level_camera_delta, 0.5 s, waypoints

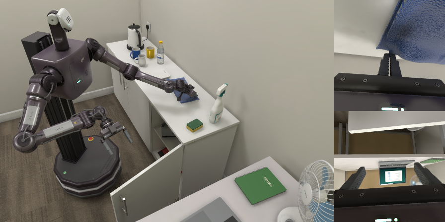R -214 926 819, 56 57 -60, 73 0 68, 110. L 237 1036 1443, 60 67 44, -59 -1 81, 3. Camera 1802, 2 64 77, 100 -2 0

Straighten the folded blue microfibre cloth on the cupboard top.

R500500500500500500500 L502489496500500500499
